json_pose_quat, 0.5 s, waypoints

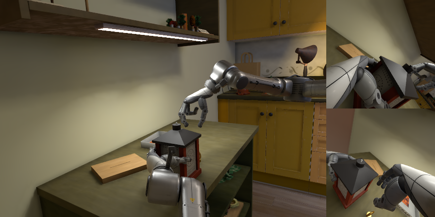R 676 -132 173, 1 16 -99, 89 45 8, 36, tips 14 25 134, 26 76 136, 7 77 136, -11 43 71. L 664 20 102, 6 -99 -13, -100 -6 0, 104, tips 9 8 132, 25 -119 130, 7 -114 134, -11 -116 130. Base. Camera 205 597 409, 64 -75 -19, -77 -64 -6
{"right": {"position": [0.676, -0.132, 0.173], "rotation": [0.038, -0.520, -0.850, -0.069], "gripper": 0.036, "thumb": [0.014, 0.025, 0.134], "index": [0.026, 0.076, 0.136], "middle": [0.007, 0.077, 0.136], "ring": [-0.011, 0.043, 0.071]}, "left": {"position": [0.664, 0.020, 0.102], "rotation": [0.452, 0.545, -0.518, 0.480], "gripper": 0.104, "thumb": [0.009, 0.008, 0.132], "index": [0.025, -0.119, 0.130], "middle": [0.007, -0.114, 0.134], "ring": [-0.011, -0.116, 0.130]}, "base": [0.000, 0.000, 0.000]}

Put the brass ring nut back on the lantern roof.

{"right": {"position": [0.678, -0.164, 0.075], "rotation": [-0.012, -0.439, -0.898, -0.025], "gripper": 0.035, "thumb": [0.015, 0.025, 0.134], "middle": [0.007, 0.076, 0.136]}, "left": {"rotation": [0.451, 0.546, -0.518, 0.479], "gripper": 0.094, "thumb": [0.005, -0.004, 0.133], "index": [0.025, -0.107, 0.134], "middle": [0.006, -0.109, 0.134], "ring": [-0.011, -0.108, 0.132]}}
